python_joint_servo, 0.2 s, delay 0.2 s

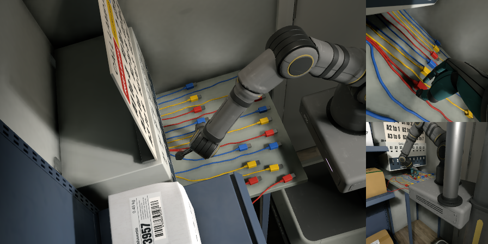R joints 4 44 8 97 -50 60 135, 483 -85 861, 0 0 -100, -15 -99 0, 9, tips 13 24 104, 12 55 105, 5 36 62. Torso joints 580. Base. Camera 509 484 1883, 2 -55 -84, -96 23 -17
arm.servo_j([0.064, 0.765, 0.142, 1.694, -0.877, 1.054, 2.362])
arm.gripper.move(0.009)
arm.move_thumb(0.013, 0.024, 0.104)
arm.move_index(0.012, 0.055, 0.105)
arm.move_middle(0.005, 0.036, 0.062)
torso.move(0.580)
base.move(0.000, 0.000, 0.000)

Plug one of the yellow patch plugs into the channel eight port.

arm.servo_j([0.061, 0.781, 0.138, 1.690, -0.882, 1.043, 2.371])
arm.gripper.move(0.000)
arm.move_thumb(0.013, 0.029, 0.104)
arm.move_index(0.014, 0.050, 0.105)
arm.move_middle(0.005, 0.037, 0.062)
